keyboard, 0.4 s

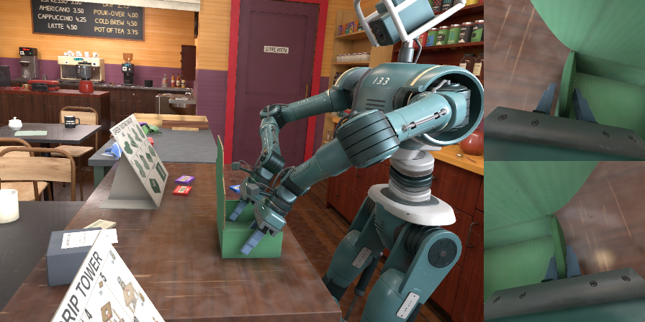R -3 438 1077, -54 84 -6, -12 -1 99, 9. L 33 428 857, -55 83 -5, -11 -1 99, 34. Base. Camera 462, 1 24 97, 100 -6 0

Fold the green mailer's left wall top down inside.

R> x1 L> r3 x26
